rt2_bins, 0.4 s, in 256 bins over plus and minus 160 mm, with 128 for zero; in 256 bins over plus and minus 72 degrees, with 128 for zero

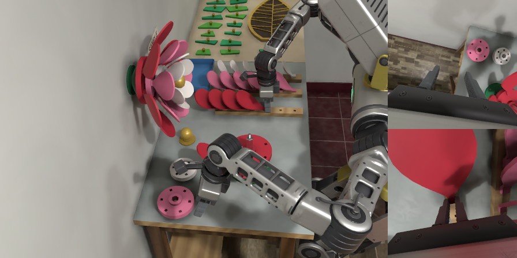R 381 -184 31, -5 0 -100, 14 -99 0, 14. L 459 412 212, 34 4 -94, 13 -99 0, 60. Base. Camera 209 1012 1086, 27 -67 -69, -95 -28 -10

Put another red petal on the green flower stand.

0 129 128 156 128 128 131 235 128 128 128 128 128 128 116 128 128 128
